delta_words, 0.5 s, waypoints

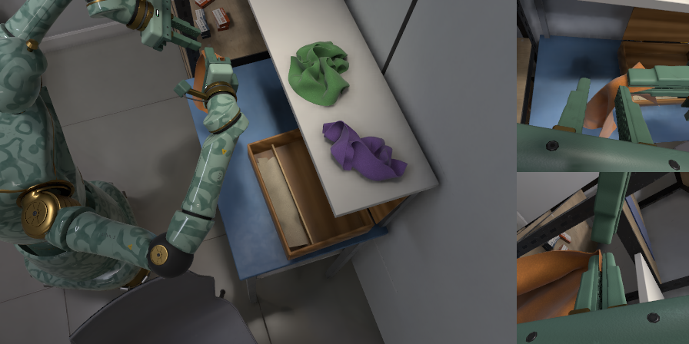R -114 788 633, -23 17 96, 24 -94 23, 2. L -147 777 669, 76 64 7, 10 0 -100, 29. Base. Camera 1144, 0 92 40, 100 0 0

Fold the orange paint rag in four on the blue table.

R right 0 tipaway 0 close 1 L left 51 up 4 away 11 tipnear 1 cw 4 tipright 4 open 16 B500500500
